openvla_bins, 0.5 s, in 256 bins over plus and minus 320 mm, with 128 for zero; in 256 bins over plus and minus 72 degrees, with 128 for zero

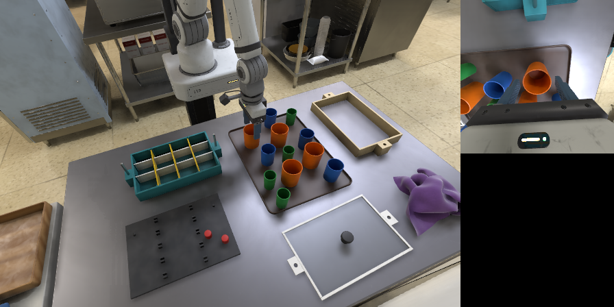R 75 -89 811, 7 64 76, -35 -70 62, 73. Base. Camera 649, -7 -64 -76

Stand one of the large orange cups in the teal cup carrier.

128 132 132 128 128 128 169 128 128 128
